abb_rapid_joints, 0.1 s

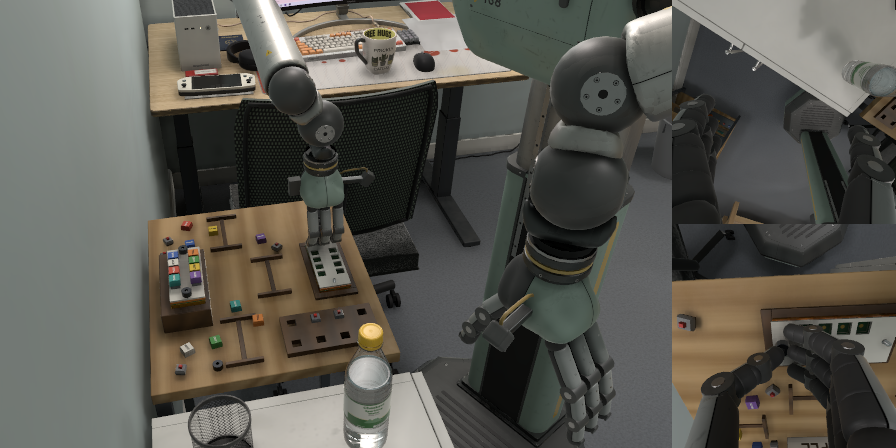R joints 56 56 -98 124 -69 -36 88, 305 -239 859, 0 -1 -100, 44 90 -1, 2, tips 0 -9 142, 23 9 146, 0 11 146, -23 9 146. L joints -51 133 38 114 -61 15 -121, 484 309 1095, 0 0 -100, 0 -100 0, 126, tips 0 76 145, 23 -74 147, 0 -74 147, -23 -74 147. Torso joints 872. Camera 935 525 1629, -53 -60 -60, -76 65 1
T_ROB_R: MoveAbsJ [55.8,55.6,-97.7,123.6,-68.7,-35.8,88.4], vmax, fine, tool0;
T_ROB_R: g_MoveTo 2.2;
T_ROB_R: Set_thumb [0.0,-8.9,142.1];
T_ROB_R: Set_index [23.0,8.9,146.0];
T_ROB_R: Set_middle [0.0,10.9,146.3];
T_ROB_R: Set_ring [-23.0,9.2,146.0];
T_ROB_L: MoveAbsJ [-50.7,133.4,38.3,114.1,-60.7,15.4,-120.5], vmax, fine, tool0;
T_ROB_L: g_MoveTo 126.1;
T_ROB_L: Set_thumb [0.0,75.7,144.9];
T_ROB_L: Set_index [23.0,-74.1,146.5];
T_ROB_L: Set_middle [0.0,-74.1,146.5];
T_ROB_L: Set_ring [-23.0,-74.1,146.5];
Set_torso [871.8];

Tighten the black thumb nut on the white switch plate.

T_ROB_R: MoveAbsJ [54.4,55.7,-96.3,123.2,-69.1,-36.0,115.9], vmax, fine, tool0;
T_ROB_R: g_MoveTo 1.6;
T_ROB_R: Set_thumb [0.0,-10.9,144.1];
T_ROB_R: Set_index [23.0,8.5,146.3];
T_ROB_R: Set_middle [0.0,8.4,145.7];
T_ROB_R: Set_ring [-23.0,8.8,146.3];
T_ROB_L: MoveAbsJ [-50.5,133.4,38.4,114.1,-60.8,15.5,-120.5], vmax, fine, tool0;
Set_torso [870.8];
